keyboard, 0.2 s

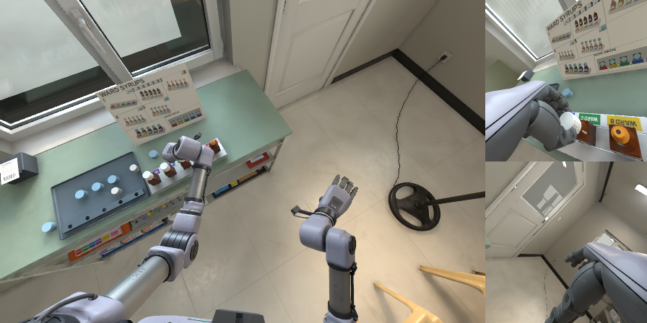R 325 671 142, 42 85 33, 49 -52 70, 96, tips 15 -12 123, 26 105 124, 5 106 125, -16 106 122, -40 102 103. L -282 772 325, 0 100 0, 93 0 -37, 26, tips 15 -27 124, 22 -68 125, 5 -68 125, -12 -43 56, -28 -40 51. Base. Camera 916, 0 93 36, 100 0 0

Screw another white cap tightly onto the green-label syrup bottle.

L> f3 x14
